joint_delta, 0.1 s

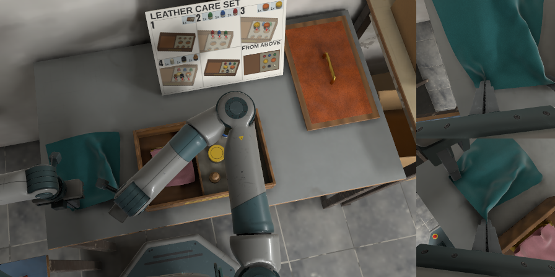R joints 93 8 -89 135 -103 87 -99, 375 78 23, 19 20 -96, 72 -69 0, 2. L joints 106 54 -104 141 99 -83 85, 385 239 19, -7 0 -100, 0 -100 0, 2. Torso joints 519. Base. Camera 145 -124 1264, 29 -6 -95, -17 -99 1

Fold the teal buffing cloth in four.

R499506499504508501497499 L494491500507487507517498 B500500500
